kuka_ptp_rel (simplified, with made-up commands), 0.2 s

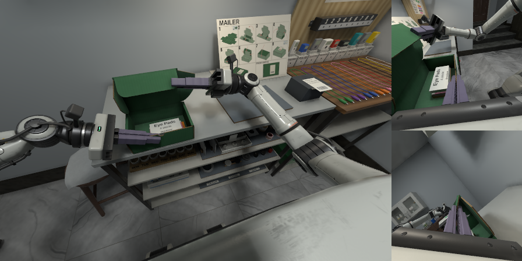R joints 38 33 -23 82 131 -66 -25, 546 -84 176, 14 98 12, 67 -1 -74, 5. L joints 76 52 -90 104 -44 40 -69, 442 15 54, 0 -89 -45, -100 1 0, 3. Torso joints 221. Base. Head -18 49. Camera 144 -24 407, 62 -20 -76, -31 -95 0

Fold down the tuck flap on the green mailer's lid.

R: PTP_REL {A1 0.44, A2 3.82, A3 -1.79, A4 5.30, A5 0.04, A6 4.23, A7 14.23}
R: GRIP(45.3)
L: GRIP(0.0)
